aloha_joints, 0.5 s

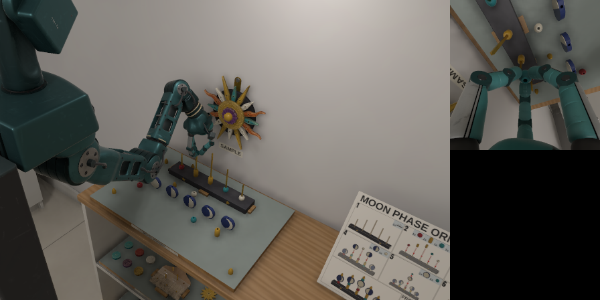R joints -9 45 85 -39 -108 -132, 599 17 174, 0 0 -100, -52 86 0, 14, tips 0 -14 151, 12 7 152, -15 8 152. Torso joints 663. Base. Camera -302 -552 952, 72 37 -58, 50 -86 8
[-0.161, 0.787, 1.491, -0.683, -1.890, -2.307, 0.09, 0.000, -0.014, 0.151, 0.012, 0.007, 0.152, -0.015, 0.008, 0.152, 0.663, 0.000, 0.000, 0.000]

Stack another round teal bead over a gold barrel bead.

[-0.181, 0.843, 1.375, -0.675, -1.848, -2.250, 0.00, 0.000, -0.004, 0.147, -0.002, -0.001, 0.144, 0.000, -0.001, 0.143, 0.663, 0.000, 0.000, 0.000]
